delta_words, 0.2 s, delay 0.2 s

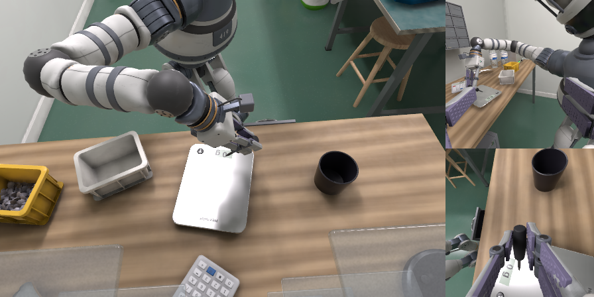R 28 472 322, 53 83 18, 11 14 -98, 20. L 201 332 664, -91 7 -40, -40 4 92, 120. Camera 978, -5 84 54, 100 6 0

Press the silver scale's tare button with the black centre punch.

R left 52 up 11 away 11 cw 7 tipright 17 close 20 L right 0
